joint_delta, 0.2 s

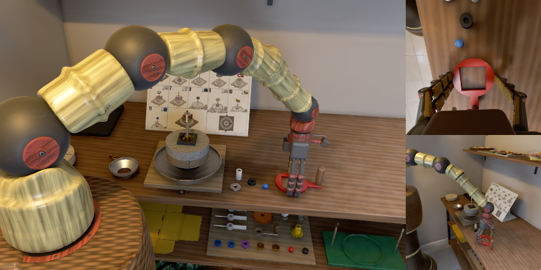R joints 56 69 20 45 0 47 -133, 458 -637 17, -1 0 -100, 98 -22 -1, 105. Torso joints 396. Base. Camera -502 -225 840, 84 -9 -54, -11 -99 1

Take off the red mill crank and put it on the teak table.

R500508497494501504500514 B500500500
